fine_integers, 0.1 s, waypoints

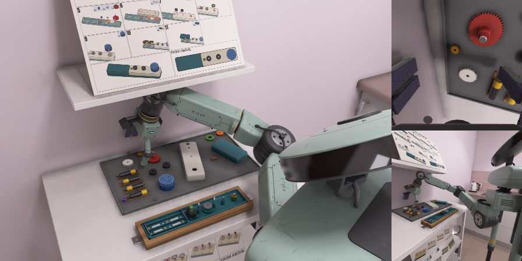R 817 -96 909, 34 11 -93, -90 32 -29, 114. Base. Camera 38 475 1611, 56 -62 -55, -73 -68 1
81712,-9621,90926,-16444,22554,-1613,11363,0,0,0

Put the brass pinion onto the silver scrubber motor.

81881,-10000,90710,-16247,22742,-1547,11542,3,-2,-3
